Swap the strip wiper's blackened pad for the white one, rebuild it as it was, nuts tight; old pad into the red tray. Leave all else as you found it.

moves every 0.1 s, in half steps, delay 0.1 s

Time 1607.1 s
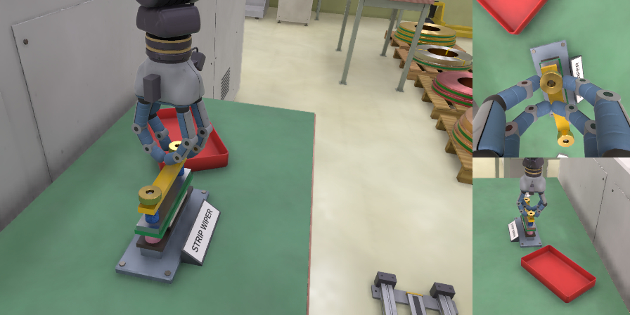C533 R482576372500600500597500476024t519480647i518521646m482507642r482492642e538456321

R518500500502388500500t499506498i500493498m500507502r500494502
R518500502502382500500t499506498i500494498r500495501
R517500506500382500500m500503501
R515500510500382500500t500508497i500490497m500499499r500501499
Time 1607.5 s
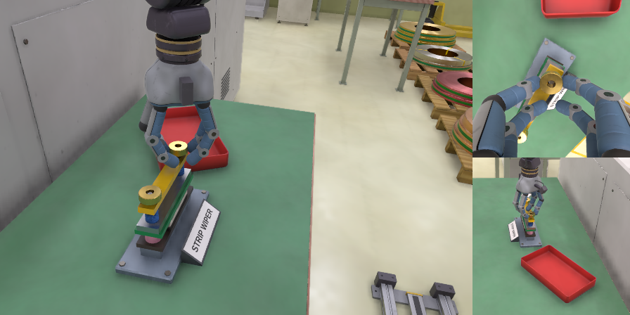C533 R485576372500600500590500544026t519480647i518522647m482514644r482486644e539455321

R512500515500382500500t500511496i500485495m500493498r500507498
R508500515502380500500t500513495i500482494m500490496r500510496
R506500515502380500500
R502498518500382502500t499510497i500486496m500498500r500502500
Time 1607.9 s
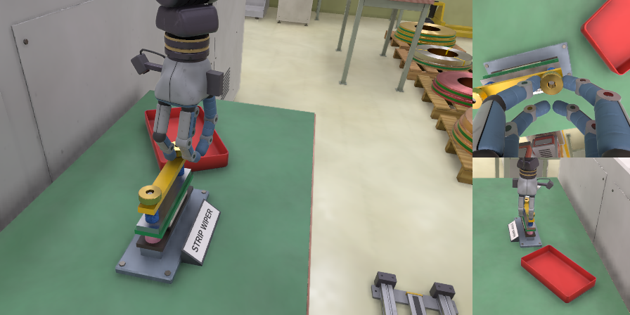C533 R488576375500600500518500598024t519481646i518521647m482507642r482493642e540455322

R498498518500382500500m500501501r500499501
R498500518502380500500t499509497i500487496m500502501r500498501
R492500515502380500500t499508497i501489496m500504501r500496501
R492500515500382500500t499506498i501493498m500506502r500494502
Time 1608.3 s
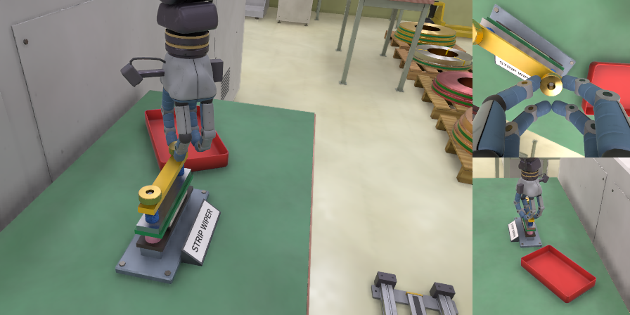C533 R487576378500600500449500586023t520481647i518520647m482508643r482492643e540456324

R489500513500382500500t499505498i501494498m500506502r500494502
R485500510502380500500i501494498
R483500506502380502500t499508498i501490497m500499500r500501500
R480500500500382500500i501490497
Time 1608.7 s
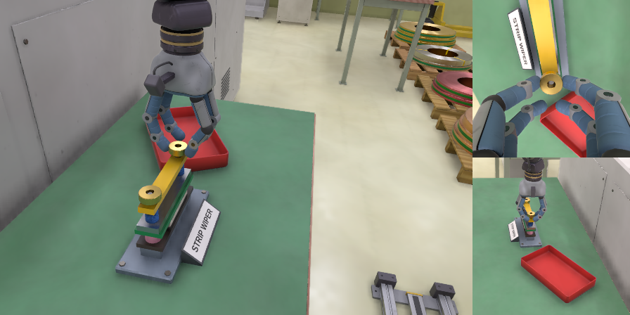C533 R484576380500600500401500510025t519480647i518521647m482514645r482486645e537458326

R482498498502382500500i501490497m500497499r500503499
R481500494502382500500t499509497i501489497r500503499
R485500490500380502500t499507498i501492498m500501500r500499500
R485500490500380502500i501493498
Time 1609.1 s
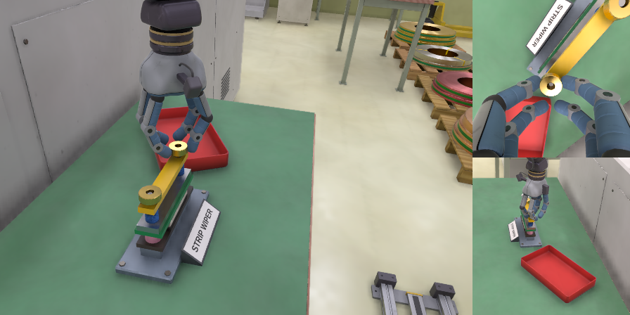C533 R481576379500600500418500442024t519480647i518520646m482511644r482489644e536458325

R488500485500382500500t499505498i501496498m500504501r500495501
R490498483502382502500i501495498
R496500480502382500500i501495499r500497501
R500498480502382500500t500507498i501494499r500500501
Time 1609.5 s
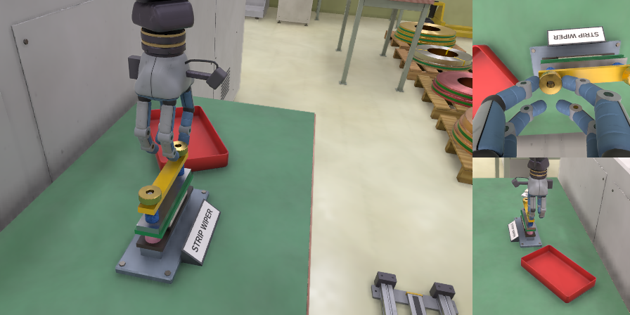C533 R479576376500600500498500400026t518479647i518520646m482515645r482484645e535458324

R500500484500394500500t500510497i501491498m500496499r500504499
R505500487500416500500t500512496i501489497m500494498r500507498
R505500491500444500500t499513496i501487496m500492498r500508497
Rt499511496i501487495m500496498r500504498
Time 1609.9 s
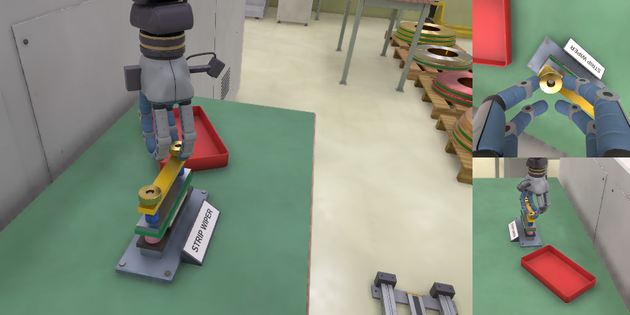C533 R480576373500600500555500417024t519480647i518520647m482510643r482490643e536457322

R500500498i501488496m500498499
R500500498500500500500t500509497i501490497m500502501r500498501
Rt500508498i501492498m500504502r500496502
R500500500500504500500t500504499i501496499m500502501r500498501
R500500500500510500500t499500500i500499500m500498499r500502499
R498500502500522500500i500501500m500498499r500502499
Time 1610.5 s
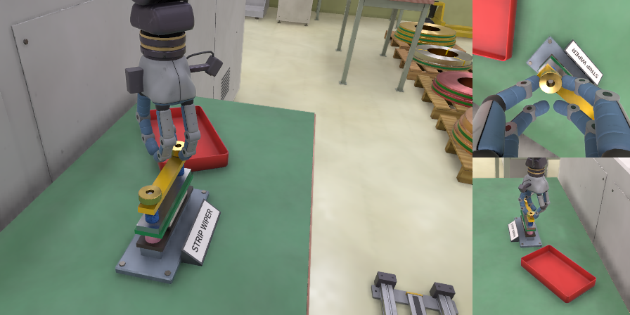C533 R480576373500600500557500418025t519479647i518520647m482510644r482489644e536457322

R496500504498536500500t500500499m500499499r500501499
R497502508498560500500t500500499i500501500m500501500r500499500
R498500514500588500500t500499500i500501500m500502500r500498500
R500500516500608500500t500496500i500505500m500506501r500494501
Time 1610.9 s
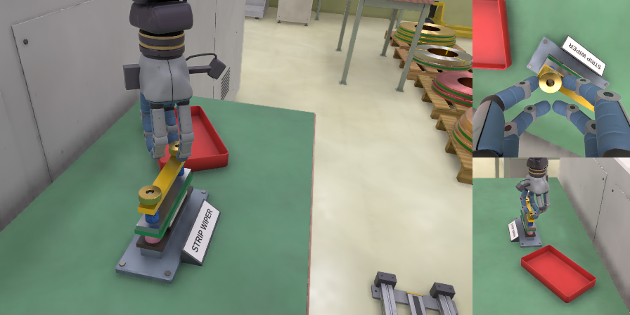C533 R479576374500600500528500404029t519477647i518522647m482509643r482490643e535457323

R500500518498616500500t500493499i500508499m500514502r500487502
R504500518498618500500t500495500i500506500m500515503r500486503
R508500517500618500500t500498500i500503500m500513503r500488503
R512500513500618500500r500492502
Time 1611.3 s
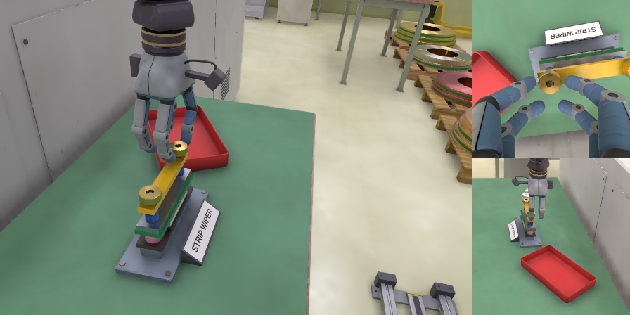C533 R479576378500600500450500413041t518471647i518528647m482522645r482478645e535458325

R513502511498618500500m500504501
R517500508498616500500
R519500506498616498500
R518500502500618498500m500501500r500499500
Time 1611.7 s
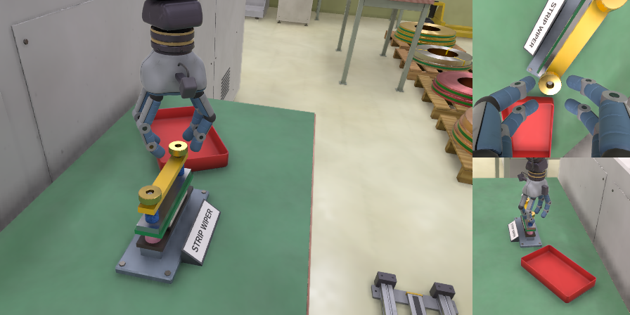C533 R482576380500600500403500478040t518472647i518528647m482527647r482473646e537458326

R516502498500618500500
R515500494500618500500
R515500490498618500500
R513500488498616500500
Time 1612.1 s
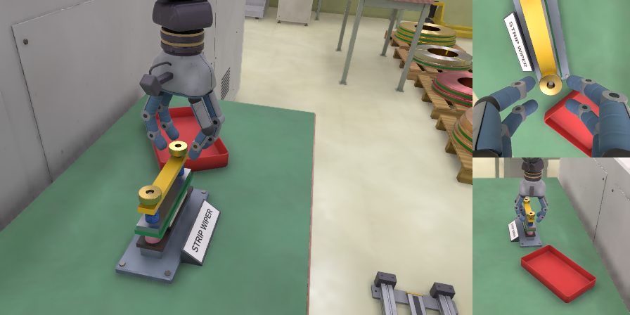C533 R486576379500600500418500557040t518472647i518528647m482528647r482472646e539457325

R510500485500616500500
R507500487500592500500
R503500492500550500500
hold
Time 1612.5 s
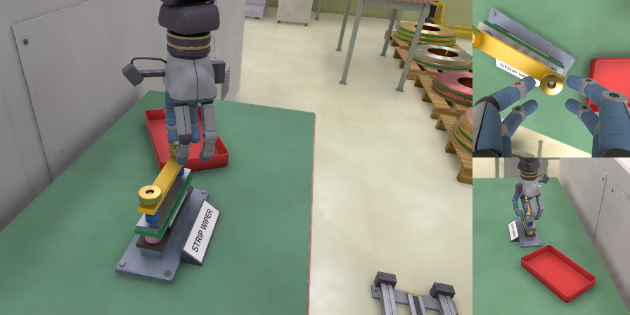C533 R488576377500600501474499597040t518472647i518528647m482528647r482472646e540455323

R500500500
hold
Rt500504500i500496500m500497500r500503500
Rt500506500i500495500m500495500r500507500
Rt500506500i500495500r500505500
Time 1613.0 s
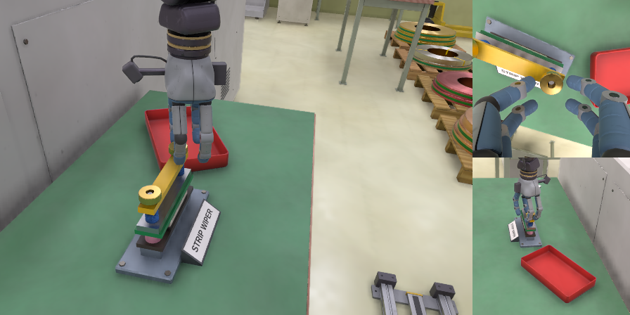C533 R488576377500600500476499597037t518474647i518527647m482527647r482473646e540455323

Rt500506500i500495500m500495500r500505500
Rt500505500i500495500m500495500r500505500
Ri500495500m500495500
Rt500504498i500494498m500495498r500504498
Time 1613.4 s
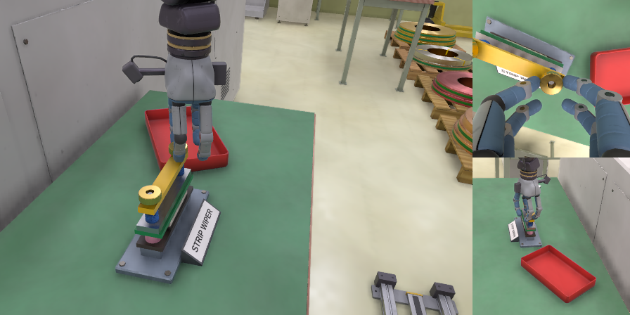C533 R488576377500600500476500597027t518480647i518522647m482521647r482480646e540455323

Rt500508496i500488495m500491496r500509496
Rt500511495i500484494m500488495r500512495
Rt500512496i500484494m500489496r500511496
R500498500500494500500t500512496i500483494m500492498r500508498
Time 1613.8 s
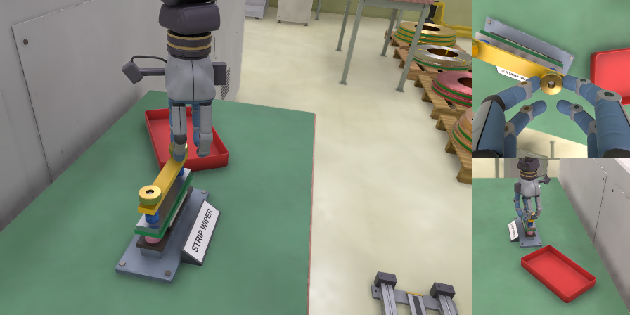C533 R488576377500600500476500597024t519481646i518521646m482511643r482489643e540455323

R498498502500486500500m500496499r500504499
R498500504500470500500
R497500508500450500500i500484495m500499500r500501500
R495498511500428500500t500510496i500485495m500501500r500499500
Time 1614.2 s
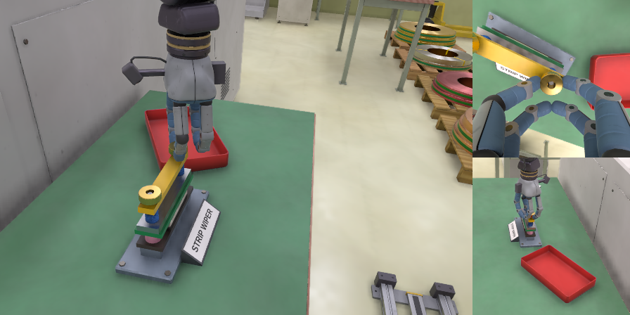C533 R487576377500600500462500593024t519481646i518521646m482507642r482493642e540456324

R491498511500408500500t499510497i500486496m500501501r500499501
R489500511500396500500t499509497i500488496m500502501r500498501
R487500510500394500500m500502501r500498501
R487500510502394502500t499508498i500489497m500502501r500498501
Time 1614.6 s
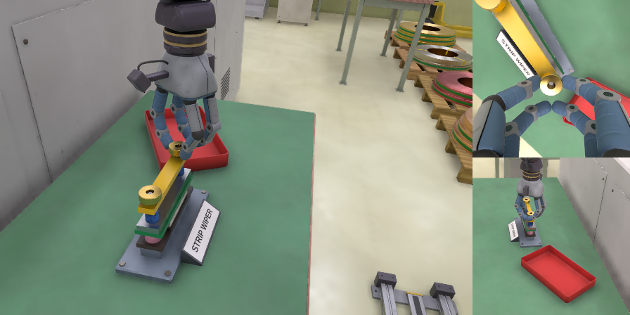C533 R485576379500600500414500552023t519481646i518520646m482508643r482492643e538457325

R485500508502394502500t499507498i501490497m500503501r500497501
R484500502502392500500t499506498i501492498m500504501r500496501
R484500500502392500500t499507498i501493498
R483500496500392500500i501493498
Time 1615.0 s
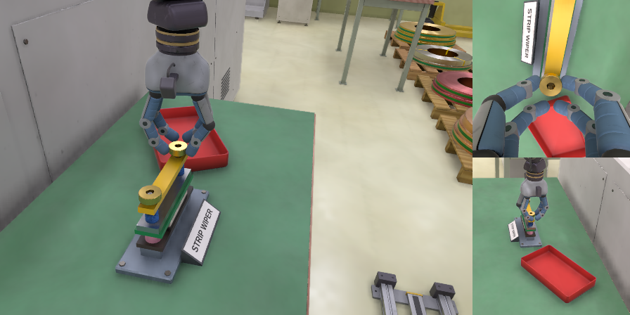C533 R483576380500600500402500480025t519480647i518520647m482512644r482489644e537458326

R485500492500394500500t499508497i501491497m500499500r500501500
R485500492502394502500t499510497i501488496m500497499r500503499
R488500487502394502500i501488496m500496499r500504499
R492498485500392500500i501488496
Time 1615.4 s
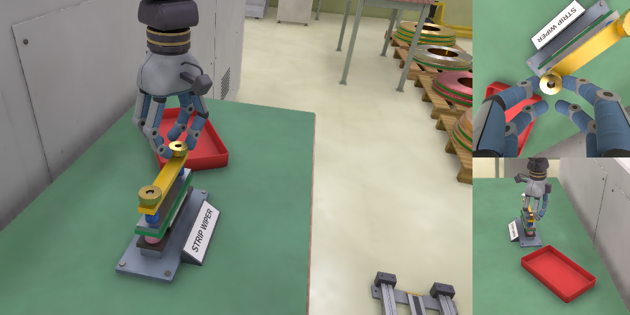C533 R480576378500600500441500419024t519480647i518520646m482511644r482489644e535458325

R492498485500392500500i501489497m500499500r500501500
R496500482500394500500t499509497i501491497m500501500r500499500
R498500482502394502500t499507497i501493498m500504501r500496501
R500500484500402502500t499506498i501495499m500505502r500495502
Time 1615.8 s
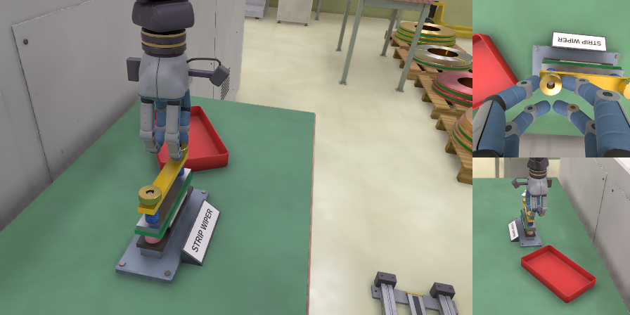C533 R479576376500600500502500400024t519480647i518520646m482510643r482491643e535458324

R505500487500420500500i501496499m500505502r500495502
R503500492500446500500t499510497i502491498m500499500r500501500
Rt500512495i501487495m500494497r500506497
Rt500512496i502487495
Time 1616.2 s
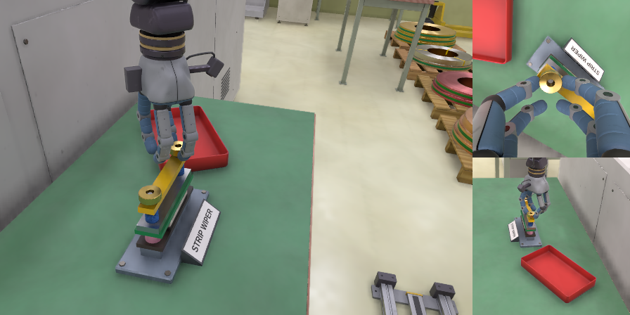C533 R479576373500600500557500418025t518480647i518520647m482513645r482487645e536457322

R502500500500500500500t500510497i502488496m500497499r500503499
Ri502488496
Ri502489496
R500500500500504500500t500506498i501494498
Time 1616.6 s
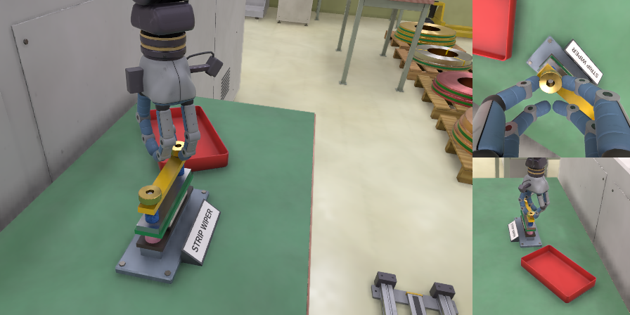C533 R479576373500600500558500418024t519480647i518520646m482509643r482491643e536457322

R500500500500508500500t500501500i500500501m500499499r500501499
R498500502500520500500t500499500i500501500m500500499r500500499
R498500504500534500500i500501500m500501500r500499500
R497500508500560500500t500500499i500501499m500502500r500498500
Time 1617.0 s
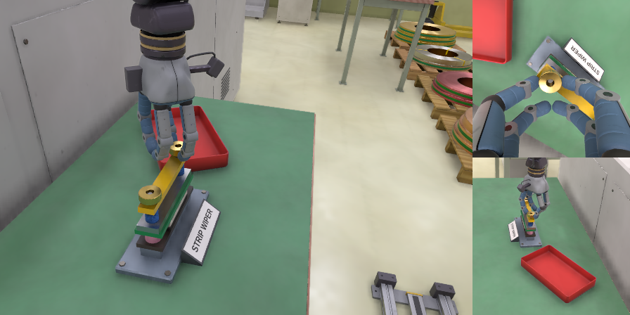C533 R479576374500600500546500411028t519478647i518521647m482509642r482491642e536457322

R498500514498588500500t500499499m500502500r500498500
R498500516498608498500t500496500i500505500m500506501r500494501
R502500518498614498500t500493500i500507501m500513503r500486503
R504500518500616500500t500495500i500506500m500514503r500485503
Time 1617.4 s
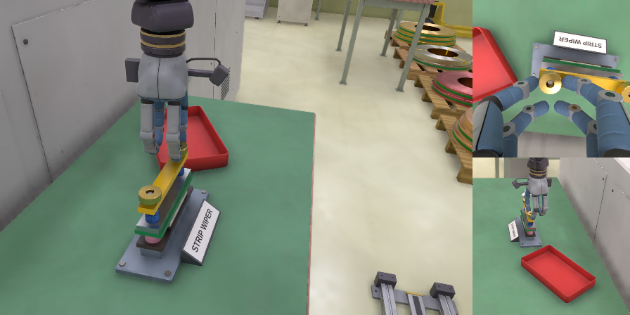C533 R479576377500600500480500402035t519474647i518525646m482515643r482486643e535458324

R508500517500616500500i500503500m500512503r500488503
R510502513500616500500m500508502r500493502
R513502511498616500500t500501500r500496501
R517500508498616500500
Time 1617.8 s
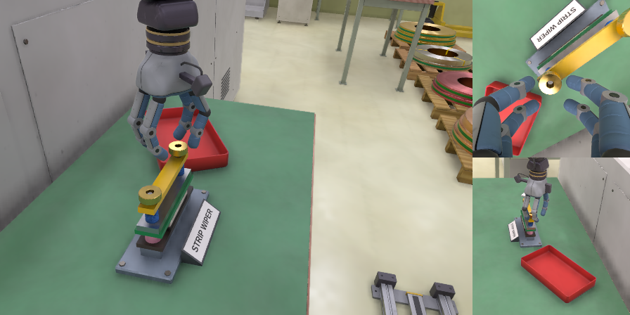C533 R481576379500600500415500448040t519471647i518528646m482527647r482474646e536458326

R517498506498616500500
R516500502500616498500
R518500498500616498500
R517500494500616500500
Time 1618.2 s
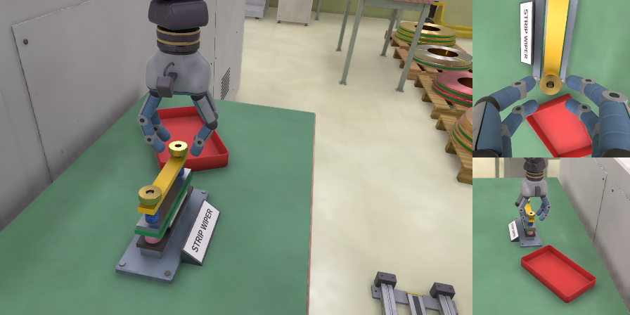C533 R484576380500600500403500526040t519472647i518528646m482527647r482472646e538457325

R515500492498616500500
R513502488498616500500
R511500487500616500500
R508500483500616500500
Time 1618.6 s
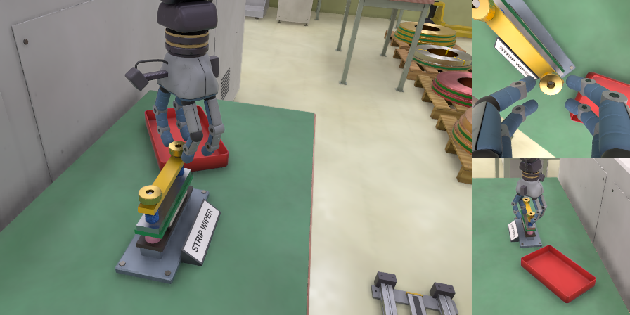C533 R487576378500600500453500588040t519472647i518528646m482527647r482472646e540456324

R504500481498616500500
R500500482498616500500
R496500482500616500500
R494500485500616500500
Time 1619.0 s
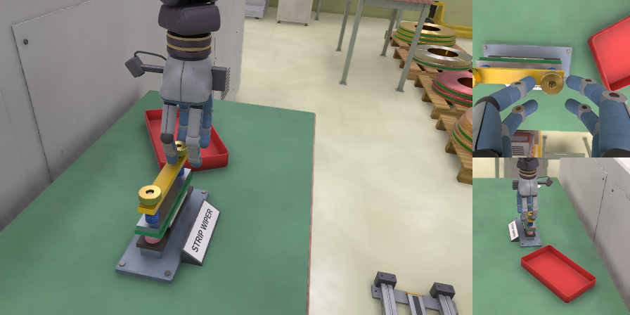C533 R487576374500600500531500595040t519472647i518528646m482527647r482472646e540455322

R490500487498616500500
R486500487498616500500
R485502490498616498500
R483500494498616500500
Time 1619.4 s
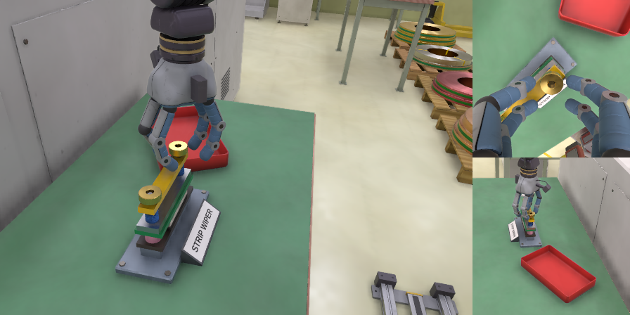C533 R485576372500600500590500543040t519472647i518528646m482527647r482472646e539455321

R484500498500616500500
R484498500500616500500
R482500502498616500500
R486502504498592500500
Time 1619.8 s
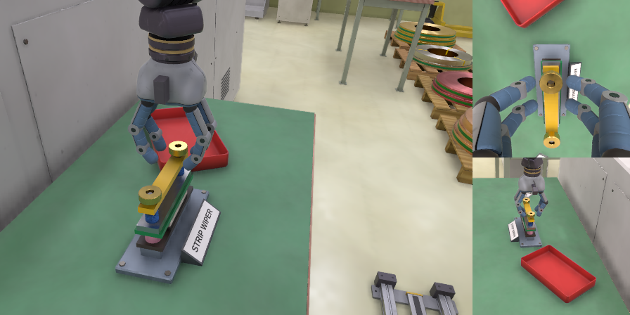C533 R482576372500600500593501464040t519472647i518528646m482527647r482472646e537456321

R492500503500548500500
hold
R500500500500502500500
hold
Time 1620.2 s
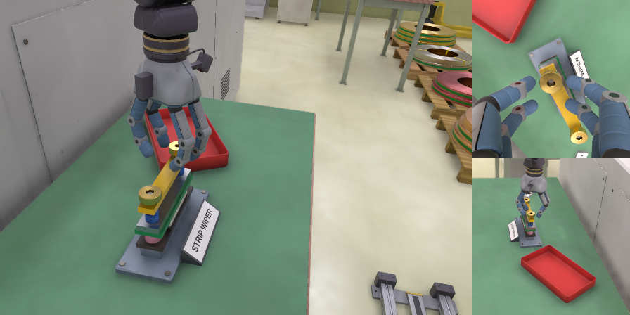C533 R481576372500600500583501444040t519472647i518528646m482527647r482472646e537456321

hold
Rt500504500i500497500m500496500r500503500
Rt500505500i500495500m500495500r500505500
Rt500505500m500495500
Rt500505500i500495500m500495500r500505500
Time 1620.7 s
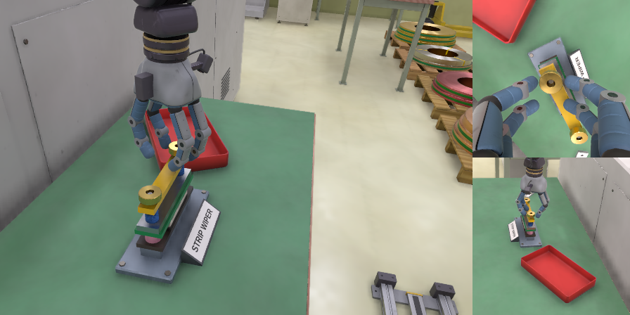C533 R481576372500600500583500444031t519477647i518524646m482523647r482476646e537456322

Rt500505500i500495500m500495500r500505500
Ri500495500
Rt500503499i500496499m500496499r500503499
Rt500507497i500490496m500491496r500508497
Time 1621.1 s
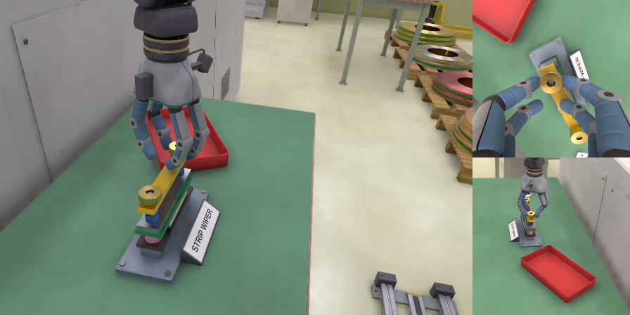C533 R481576372500600500583500444027t519479647i518522647m482519647r482480646e537456322

Rt500512495i500484494m500486494r500514495
Ri500484494
R502500500500494500500t500513496i500483494m500491497r500509497
R502500500500486500500
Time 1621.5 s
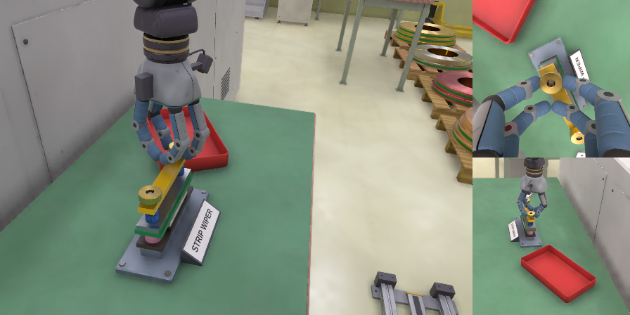C533 R481577372500600500584500446024t519480646i518521646m482506641r482493642e537456322

R506498497500470500500
R508498497500450500500t500512496i500484495m500499500r500502500
R512500497500426500500t499510497i500486496m500501501r500500501
R514500498502402500500t499509497i500489497m500503501r500498501
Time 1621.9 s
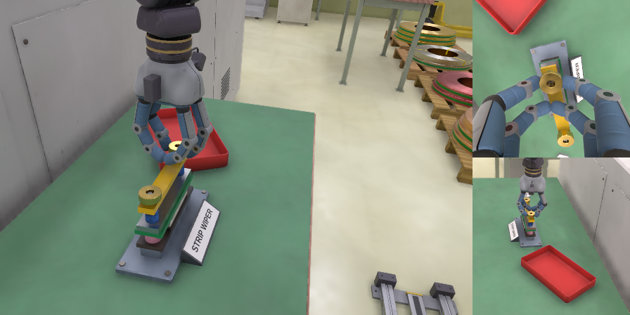C533 R482576372500600500597500476024t519480647i518520646m482506642r482492643e538456321

R516500500502388500500t499507497i500491497m500504501r500496501
R518500502502382500500t499506498i500493498m500505502r500494502
R517500506500380500500t499504499i500495499m500506503r500493502
R515498510500380500500t499506498i500491497m500502501r500497500
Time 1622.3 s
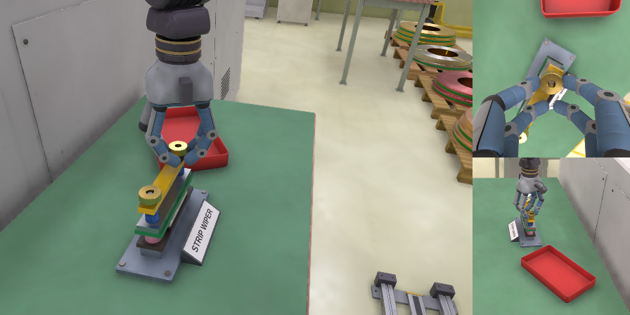C533 R485576372500600500590500544025t519480647i518521647m482510644r482488644e539455321

R512500515500382500500t500509497i500486495m500496498r500504498
R508500517502382502500
R504500518502380500500t500510497i500485495m500494498r500506498
R502498518502380500500t500511496i500485495r500504498
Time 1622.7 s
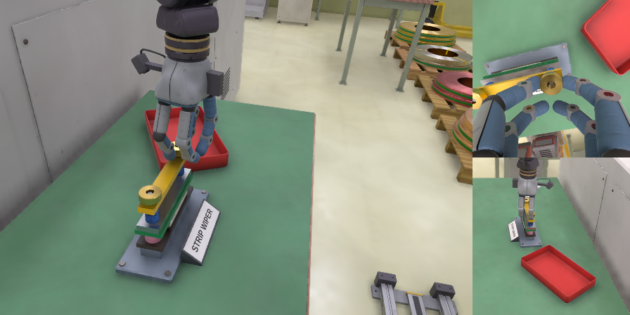C533 R487576375500600500519500598024t519480647i518521646m482508643r482490643e540455322

R500500516500382500500r500503499
R500500516500382500500t499509497i500488496m500501500r500500501
R494500515500380500500t499508498i500489497m500502501r500498502
R490500515502380500500t499507497i500490497m500503501r500497501
